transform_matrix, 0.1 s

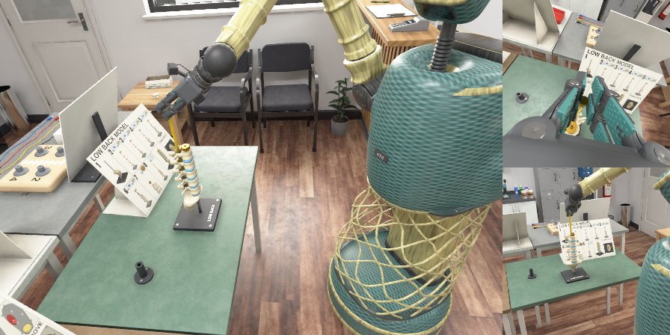R 819 -240 441, 69 -40 -60, -50 -87 1, 12. Base. Camera 885 669 860, -26 -76 -60, -92 38 -8
matrix: 0.528 -0.500 0.687 0.819 -0.294 -0.866 -0.405 -0.240 0.797 0.012 -0.604 0.441; gripper: 0.012
base: 0.000 0.000 0.000

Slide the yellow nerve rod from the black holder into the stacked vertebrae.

matrix: 0.532 -0.500 0.684 0.819 -0.292 -0.866 -0.406 -0.239 0.795 0.016 -0.607 0.399; gripper: 0.000
